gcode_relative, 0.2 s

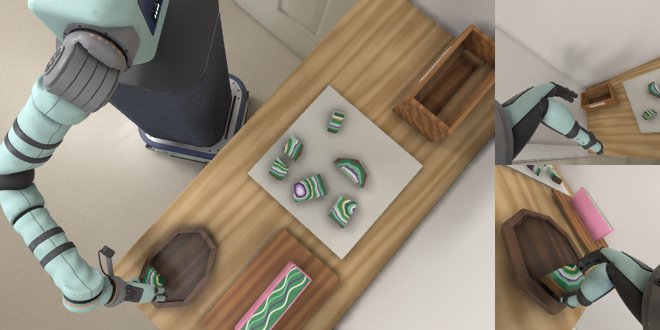R 147 -633 56, 0 0 -100, 99 -15 0, 47, tips 12 8 104, 17 68 105, 3 67 105. L 478 14 499, 0 0 -100, -100 0 0, 81, tips 13 10 103, 18 -89 104, 3 -90 105. Base. Camera 356 -422 1041, -4 14 -99, 98 21 -1

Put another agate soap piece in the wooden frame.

T1 G91 G1 X-0.8 Y-0.3 Z-11.6 A0.0 B0.0 C0.0 S32.3
